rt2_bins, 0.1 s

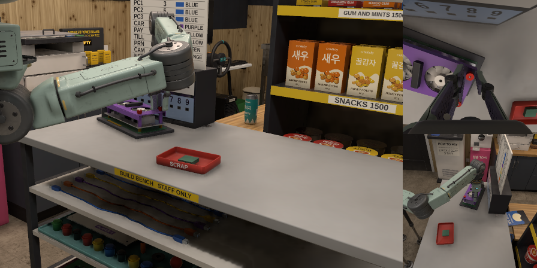R 761 146 91, 0 1 -100, 23 -97 -1, 21. Base. Camera -123 -876 400, 69 66 -29, 70 -72 4

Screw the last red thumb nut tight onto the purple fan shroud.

0 128 128 128 128 129 175 209 128 128 128
